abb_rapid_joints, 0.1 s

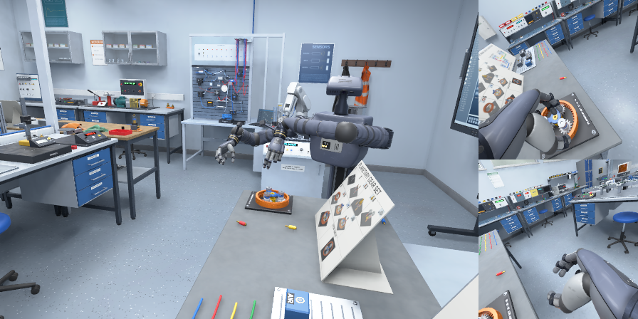R joints 20 65 -9 110 65 -50 70, 584 -332 149, 36 68 -64, 88 -47 0, 35, tips 15 22 124, 24 71 125, 6 72 125, -10 40 66, -21 39 60. L joints 100 -5 -90 88 62 -101 126, 516 -130 166, 14 -19 -97, -85 -53 -2, 46, tips 15 -16 125, 24 -77 125, 7 -78 125, -10 -41 66, -21 -40 59. Torso joints 644. Base. Camera 1567 642 562, -71 -65 -28, -68 73 3
T_ROB_R: MoveAbsJ [20.3,64.9,-9.2,109.8,65.2,-50.2,69.9], vmax, fine, tool0;
T_ROB_R: g_MoveTo 34.7;
T_ROB_R: Set_thumb [14.6,21.8,123.9];
T_ROB_R: Set_index [23.5,71.2,125.4];
T_ROB_R: Set_middle [5.9,71.9,125.4];
T_ROB_R: Set_ring [-9.8,40.1,65.7];
T_ROB_R: Set_little [-21.1,38.7,59.9];
T_ROB_L: MoveAbsJ [100.3,-5.3,-90.4,88.3,61.8,-100.9,126.4], vmax, fine, tool0;
T_ROB_L: g_MoveTo 46.3;
T_ROB_L: Set_thumb [15.1,-16.2,124.6];
T_ROB_L: Set_index [23.9,-77.4,125.2];
T_ROB_L: Set_middle [6.7,-77.6,124.9];
T_ROB_L: Set_ring [-9.6,-40.7,65.8];
T_ROB_L: Set_little [-20.9,-39.6,59.5];
Set_torso [643.6];
Set_base [0.0,0.0,0.0];

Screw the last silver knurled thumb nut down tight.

T_ROB_R: MoveAbsJ [20.3,64.8,-9.3,109.8,65.1,-50.2,69.9], vmax, fine, tool0;
T_ROB_R: Set_thumb [14.6,21.4,123.9];
T_ROB_R: Set_index [23.5,71.9,125.3];
T_ROB_R: Set_middle [5.8,72.7,125.2];
T_ROB_R: Set_little [-20.8,38.6,60.0];
T_ROB_L: MoveAbsJ [102.9,-6.6,-89.7,89.7,62.9,-101.0,134.9], vmax, fine, tool0;
T_ROB_L: g_MoveTo 46.7;
T_ROB_L: Set_thumb [15.2,-15.9,124.6];
T_ROB_L: Set_index [24.1,-77.2,125.2];
T_ROB_L: Set_middle [6.6,-77.6,124.9];
T_ROB_L: Set_ring [-9.7,-40.8,65.4];
T_ROB_L: Set_little [-20.6,-39.5,59.5];
